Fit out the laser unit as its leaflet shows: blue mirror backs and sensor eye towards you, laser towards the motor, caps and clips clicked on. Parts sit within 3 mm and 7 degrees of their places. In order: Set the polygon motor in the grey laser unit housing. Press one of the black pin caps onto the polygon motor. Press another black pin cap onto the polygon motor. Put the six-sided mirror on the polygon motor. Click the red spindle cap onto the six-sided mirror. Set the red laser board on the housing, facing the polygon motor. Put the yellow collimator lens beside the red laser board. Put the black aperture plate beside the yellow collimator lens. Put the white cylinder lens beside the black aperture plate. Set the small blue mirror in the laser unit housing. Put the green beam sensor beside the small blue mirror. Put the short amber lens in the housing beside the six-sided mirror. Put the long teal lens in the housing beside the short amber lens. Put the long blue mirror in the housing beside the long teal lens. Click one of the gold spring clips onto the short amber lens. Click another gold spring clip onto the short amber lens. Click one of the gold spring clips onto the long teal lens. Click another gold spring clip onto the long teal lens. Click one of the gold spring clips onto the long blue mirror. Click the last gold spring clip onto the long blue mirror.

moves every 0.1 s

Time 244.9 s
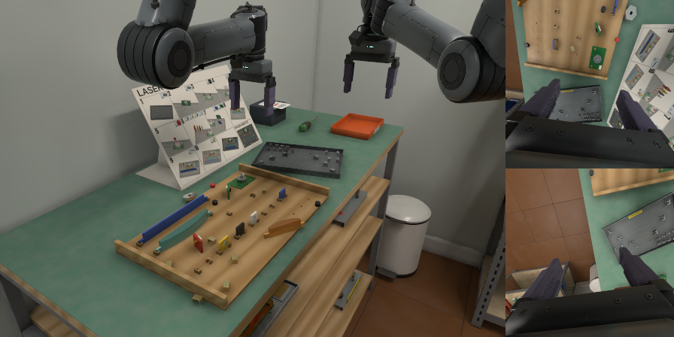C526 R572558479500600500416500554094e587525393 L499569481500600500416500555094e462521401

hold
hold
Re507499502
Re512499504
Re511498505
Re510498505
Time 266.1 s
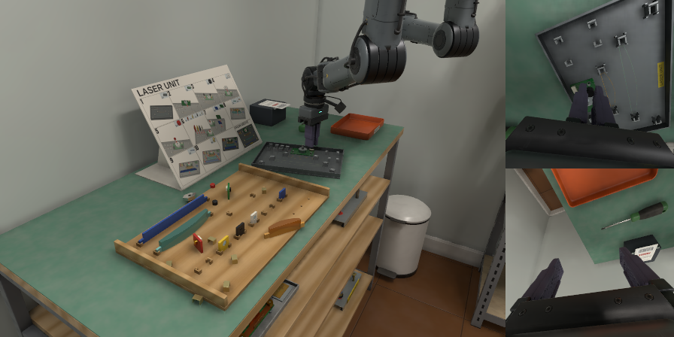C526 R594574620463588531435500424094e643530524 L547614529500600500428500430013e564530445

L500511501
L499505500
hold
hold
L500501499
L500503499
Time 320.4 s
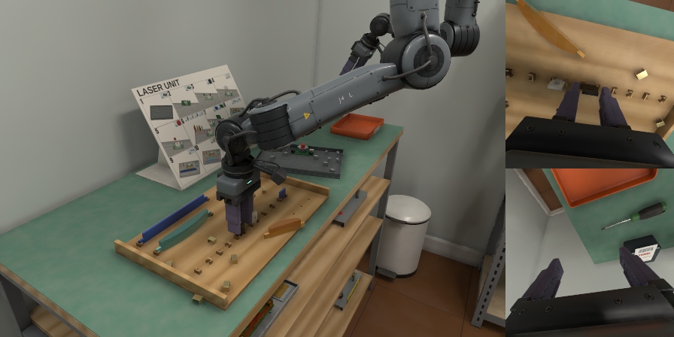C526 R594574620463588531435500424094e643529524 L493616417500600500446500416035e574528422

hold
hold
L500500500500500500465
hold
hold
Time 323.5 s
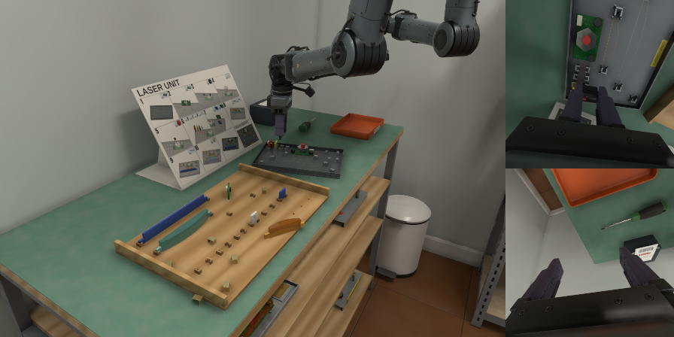C526 R595574620463588531435500424094e643529523 L523606537500600500472500404025e556528456

L503520511
L501517503
L500511500
L500505500
hold
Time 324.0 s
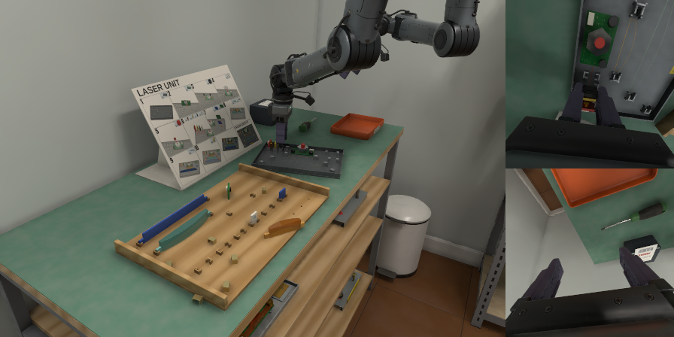C526 R594574620463588531435500424094e643529524 L524613539500600500473500404025e555526461

hold
hold
L500501500
L500503500
L500505501
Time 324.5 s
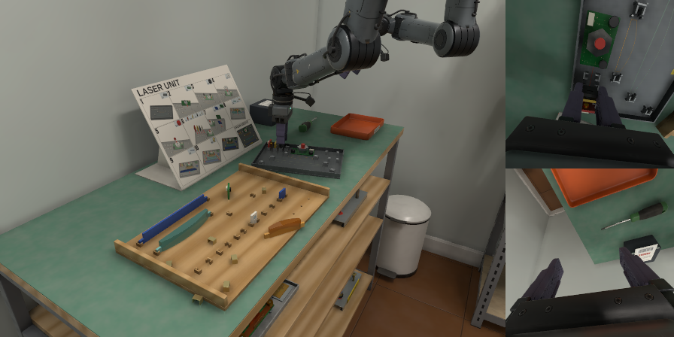C526 R594574620463588531435500424094e643529524 L524614539500600500473500404025e555526461

L500506501
L500506500
L501506500e497501499
L500505500
L500504500
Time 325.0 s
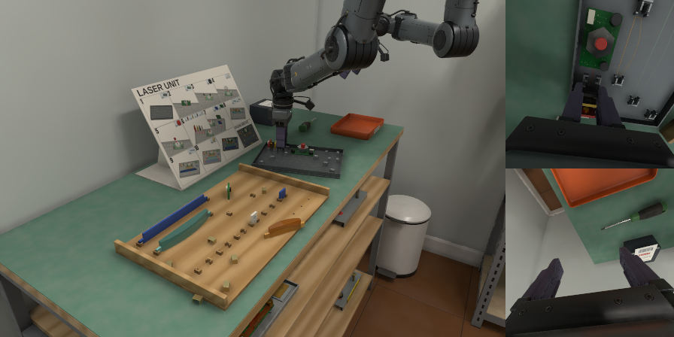C526 R594574620463588531435500424094e643530524 L524617539500600500473500404025e554526462

hold
L500501500
hold
hold
L500500500
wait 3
L500500500500500500510
L500500500500500500506
hold
hold
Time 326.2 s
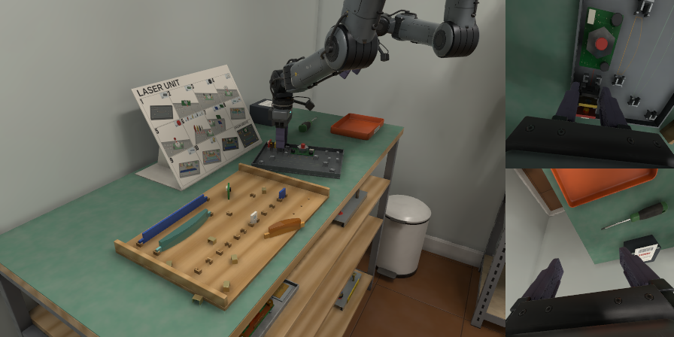C526 R594574620463588531435500424094e643530524 L524617540500600500473500404034e554526462

hold
hold
L500496500
L500487500
L499480497
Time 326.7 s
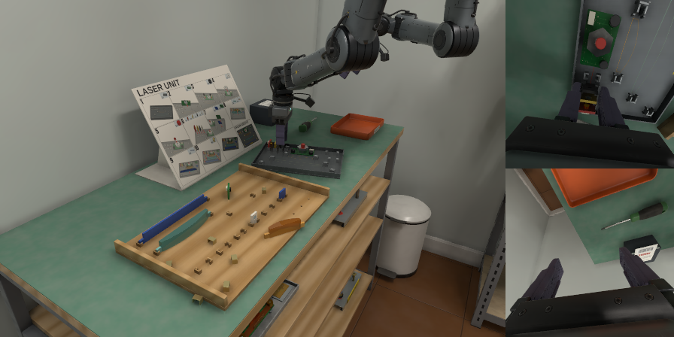C526 R594574620463588531435500424094e643530524 L524613539500600500473500404031e554527461

L498480491500501500500
L495485481500502500500
L493492466500503500500
L490498453500503500500
L488500443500504500500
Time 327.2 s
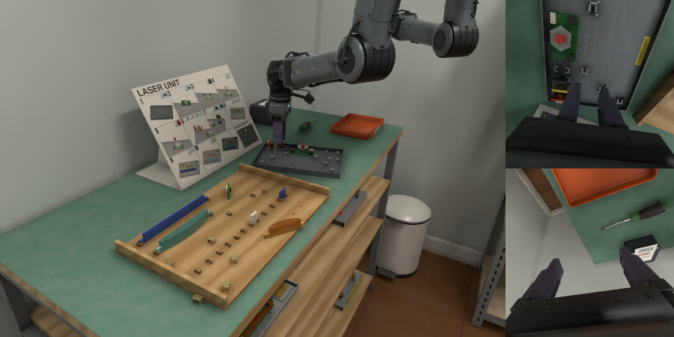C526 R594574620463588531435500424094e643530524 L521607525500600500469500405031e558530446

L486499439499505500500
L486499438499505500500
L486499439500505500500
L486499438500505500500
L487499438500504500500
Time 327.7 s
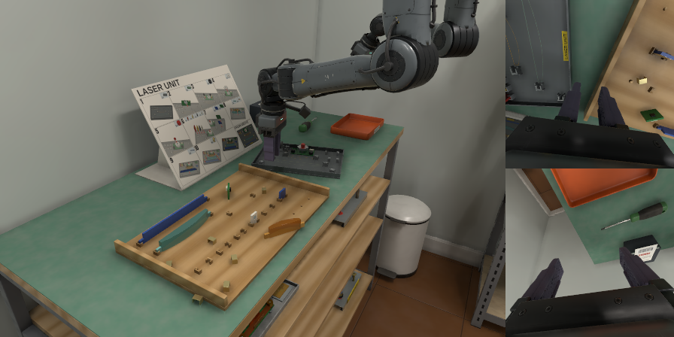C526 R594574620463588531435500424094e643530524 L512606488500600500459500409031e570529425

L487499438500504500500
L486499438499505500500
L486498439499505500500
L486498439500505500500
L487499438500505500500
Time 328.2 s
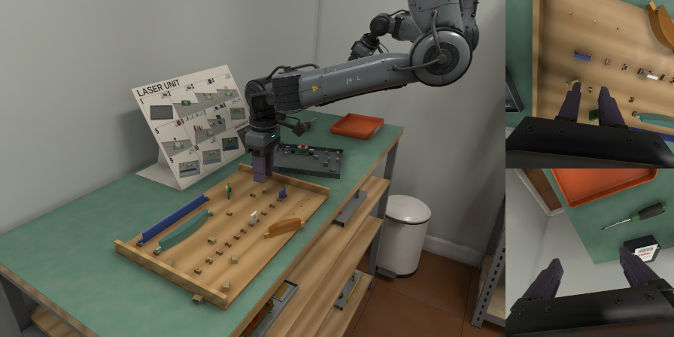C526 R595574620463588531435500424094e643530524 L505606454500600501451501413031e584525422

L487499441499504500500e504500508
L488499449499503500500e497502506
L490499458500503500500
L494502469500502500500
L495504479
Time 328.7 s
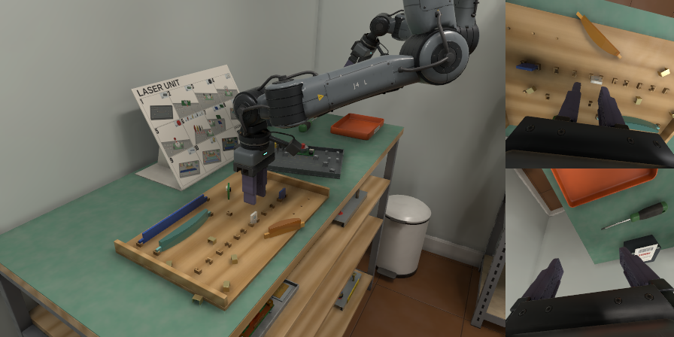C526 R594574620463588531435500424094e643530524 L501606432500600501446501416031e584526427

L497507488499501500500
L499506496
L500504499
hold
L500500500
hold
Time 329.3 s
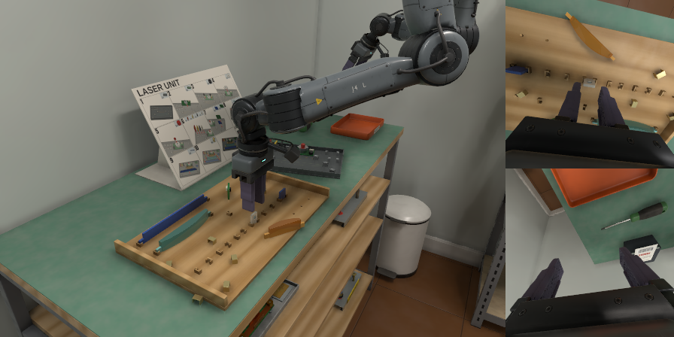C526 R594574620463588531435500424094e643530524 L500608428500600500445500416031e582526424

hold
L500507500
L500514501
L500516501500501500500
L500514501
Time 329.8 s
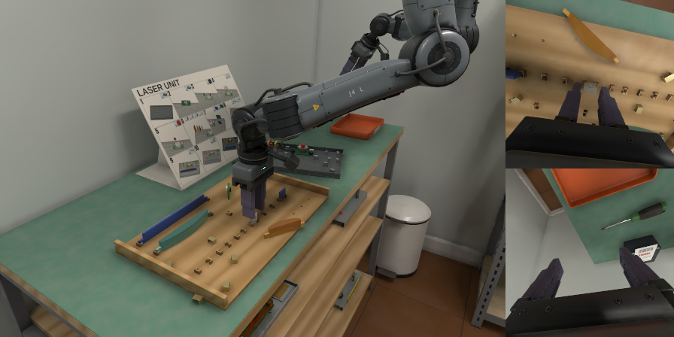C526 R594574620463588531435500424094e643530524 L500614429500600500445500417031e581526421

L500510500
L500507500
hold
hold
L501500500500500500469
hold
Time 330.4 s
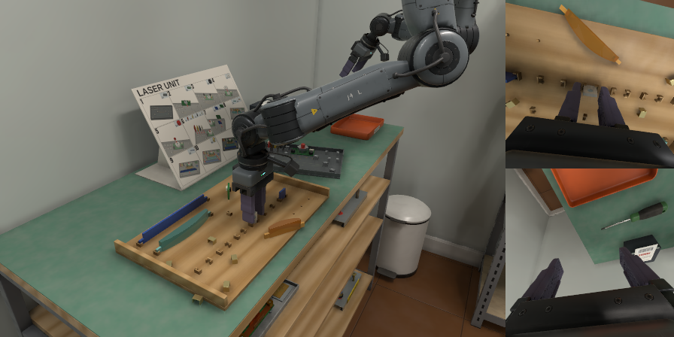C526 R594574620463588531435500424094e643530524 L500616429500600500445500417031e580526419

L500500500
hold
hold
hold
hold
hold
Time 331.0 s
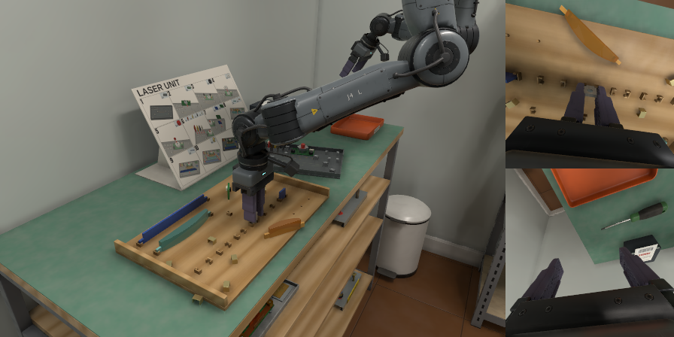C526 R594574620463588531435500424094e643530524 L500616429500600500445500417021e580526419

L500490500
L500479501
L501474506
L503474513500499500500
L507482525500498500500
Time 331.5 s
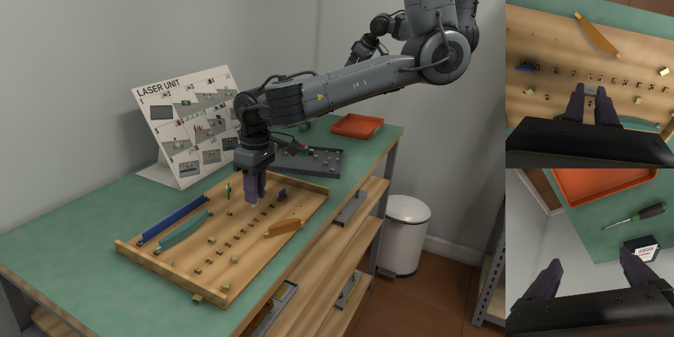C526 R594574620463588531435500424094e643530524 L501605433499600500446500416021e584526426

L510492538500496500500
L513498549500496500500
L514500556500496500500
L516500559501495500500
L516500559501495500500
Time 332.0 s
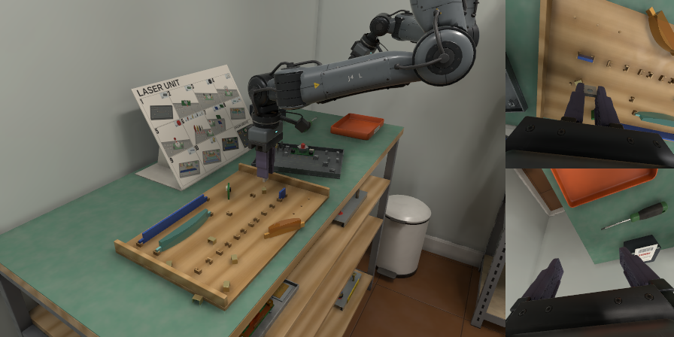C526 R594574620463588531435500424094e643530524 L509604462500600500453500412021e585525420

L516500559501495500500
L515500559500496500500
L516500559500496500500
L516500559501495500500
L516500560501495500500
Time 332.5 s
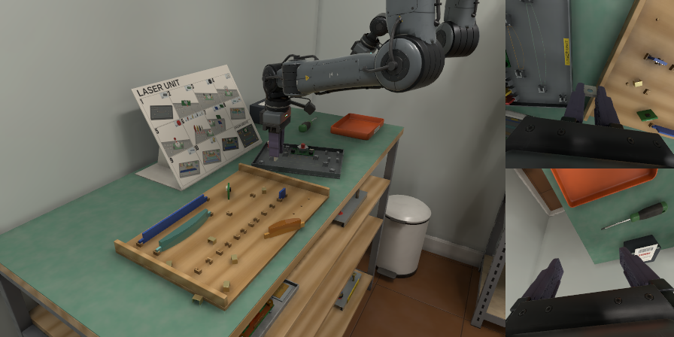C526 R594574620463588531435500424094e643530524 L517604494499600500461500408021e571528422

L516500560500495500500
L515499559500496500500
L515499558501496499500
L515500557501495499500
L515500554501496500500
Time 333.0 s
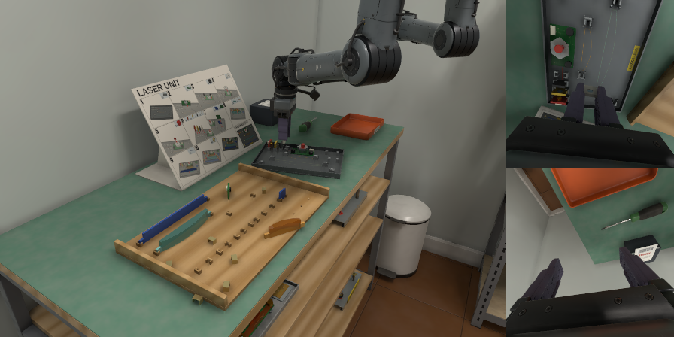C526 R594574620463588531435500424094e643530524 L524604523500600500469500405021e559530442

L512504544500497501500
L508510532500497500500
L505516518
L503519507
L501515501
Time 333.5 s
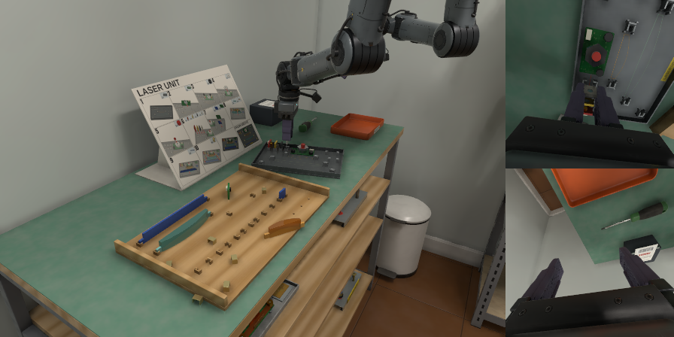C526 R594574620463588531435500424094e643530524 L528610538500600500473500404021e556528457

L500509500
L499505500
hold
hold
hold
L500501500
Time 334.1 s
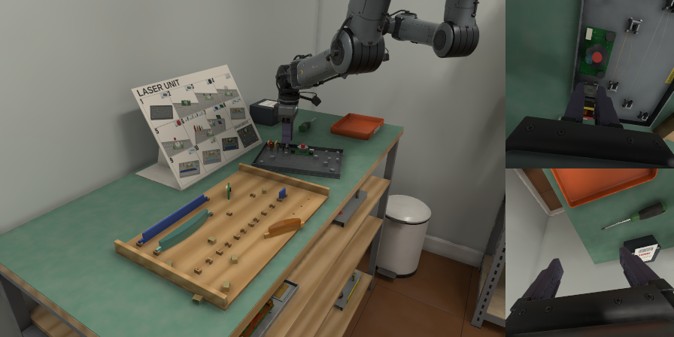C526 R594574620463588531435500424094e643530524 L528613538500600500473500404021e556528458

L500503500
L499506500
L499508500
L500508500
L500507500
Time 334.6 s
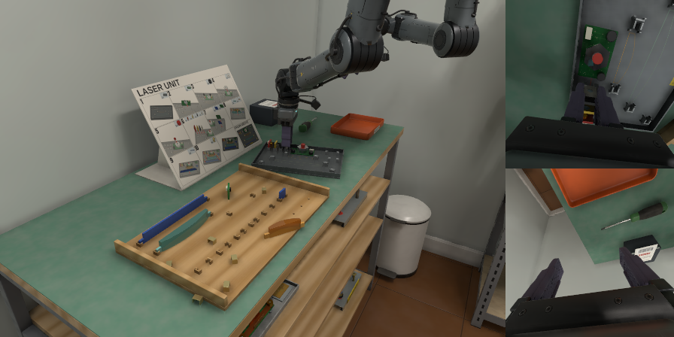C526 R595574620463588531435500424094e643530524 L528616538500600500473500404021e556527459

hold
hold
L500501500500500500510
L500501500500500500506
hold
hold
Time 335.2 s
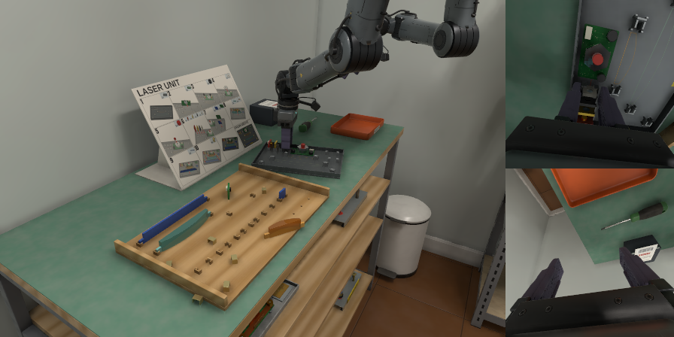C526 R594574620463588531435500424094e643530524 L528617538500600500473500404031e556527460

L500498501
L500490500
L500481499
L499479493500501501500
L498482486500501501511
